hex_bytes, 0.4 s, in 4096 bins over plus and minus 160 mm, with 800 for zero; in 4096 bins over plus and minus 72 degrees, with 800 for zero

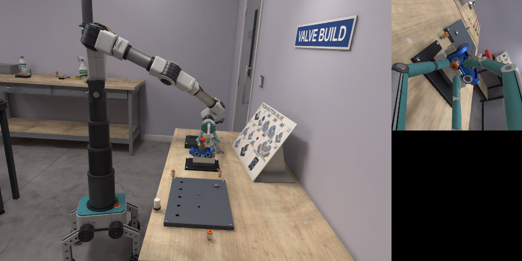R 87 470 1234, -5 28 -96, -88 -47 -10, 29, tips 0 -21 199, 18 10 199, -18 10 200. Base. Camera 1431, 2 31 95, 100 -6 0

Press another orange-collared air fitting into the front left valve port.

AF4B298F882F5EC92AD4B800800800800800800800800800800800800
